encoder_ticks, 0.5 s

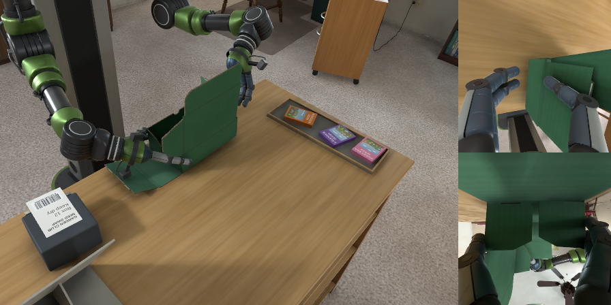R joints 13 -1 85 73 -60 163, 512 -100 51, 1 90 -44, -100 -2 -6, 126, tips 0 -88 138, 12 82 141, -12 83 142. L joints 7 5 103 63 -92 90, 551 130 117, 30 -35 -89, -2 -93 36, 39, tips 0 24 143, 12 -32 146, -12 -32 146. Torso joints 693. Base. Camera 1101 -571 746, -45 57 -68, 73 68 9
2192,2036,3017,2883,1370,3901,126,0,-88,138,12,82,141,-12,83,142,2132,2105,3215,2760,999,3072,39,0,24,143,12,-32,146,-12,-32,146,693,0,0,2048

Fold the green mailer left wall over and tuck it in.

2186,2036,3017,2882,1373,3905,126,0,-82,141,12,77,144,-12,77,145,2011,1940,3228,2696,1353,2665,58,0,43,146,12,-32,146,-12,-32,146,692,0,0,2048
